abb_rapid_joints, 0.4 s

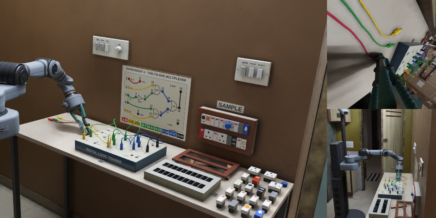R joints -17 -4 86 40 -63 93 -45, 655 36 20, -7 -63 -77, 81 -49 32, 15. Torso joints 773. Base. Camera -688 -1132 682, 84 46 -28, 49 -87 7
MoveAbsJ [-16.8,-3.9,86.0,39.9,-62.9,92.6,-45.0], vmax, fine, tool0;
g_MoveTo 14.9;
Set_torso [773.1];
Set_base [0.0,0.0,0.0];

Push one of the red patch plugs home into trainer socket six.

MoveAbsJ [-13.3,-6.0,74.5,54.9,-57.5,83.7,-41.0], vmax, fine, tool0;
g_MoveTo 0.0;
Set_base [0.0,-0.1,0.0];
